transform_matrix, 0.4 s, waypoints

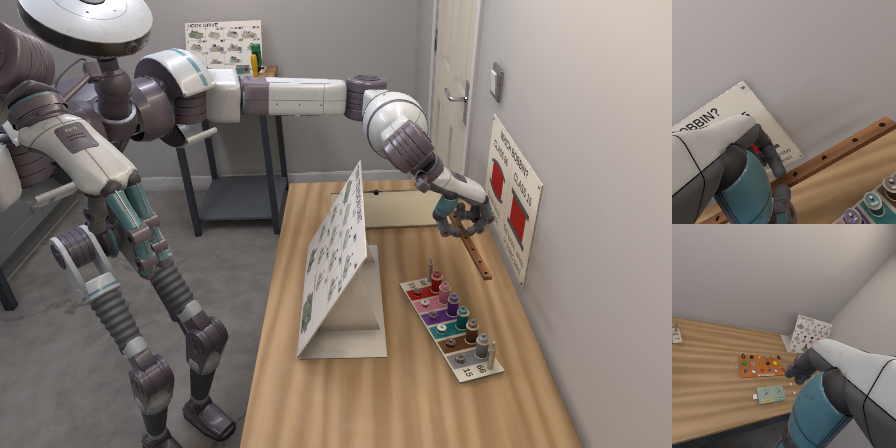R 637 -291 1269, 0 0 -100, 100 0 0, 119, tips 21 -14 152, 30 130 154, 6 130 155. L 800 371 986, 3 4 -100, -67 -74 -5, 2, tips 24 -42 133, 27 -73 135, 9 -56 79. Base. Camera 1231 -547 1643, -56 64 -53, 77 64 -4
right matrix: 0.000 1.000 0.002 0.637 1.000 0.000 0.003 -0.291 0.003 0.002 -1.000 1.269; gripper: 0.119; thumb: 0.021 -0.014 0.152; index: 0.030 0.130 0.154; middle: 0.006 0.130 0.155
left matrix: 0.743 -0.669 0.034 0.800 -0.670 -0.742 0.036 0.371 0.001 -0.050 -0.999 0.986; gripper: 0.002; thumb: 0.024 -0.042 0.133; index: 0.027 -0.073 0.135; middle: 0.009 -0.056 0.079
base: 0.000 0.000 0.000

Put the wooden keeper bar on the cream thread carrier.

right matrix: 0.000 1.000 0.002 0.637 1.000 0.000 0.004 -0.292 0.004 0.002 -1.000 1.269
left matrix: 0.836 -0.548 0.019 0.836 -0.548 -0.835 0.052 0.307 -0.013 -0.054 -0.998 0.972; gripper: 0.000; thumb: 0.025 -0.047 0.131; index: 0.028 -0.068 0.133
